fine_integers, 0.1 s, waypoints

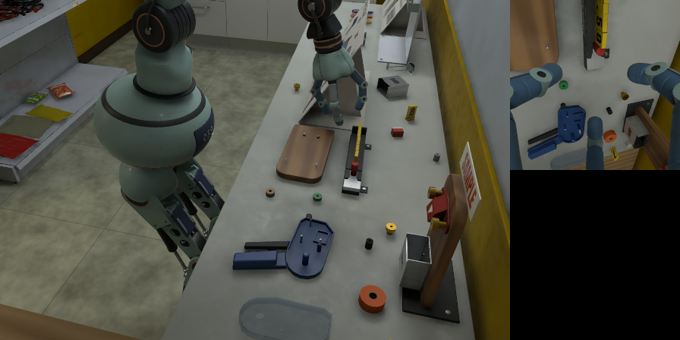R 434 -80 190, 29 -5 -96, 83 -49 27, 70, tips 0 -43 146, 37 21 146, -37 21 146. Base. Camera 463 -983 704, -20 76 -62, 97 25 0
43391,-8013,18991,25366,14729,3369,6977,0,-4304,14650,3710,2146,14638,-3705,2134,14623,0,0,0

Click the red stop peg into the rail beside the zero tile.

done
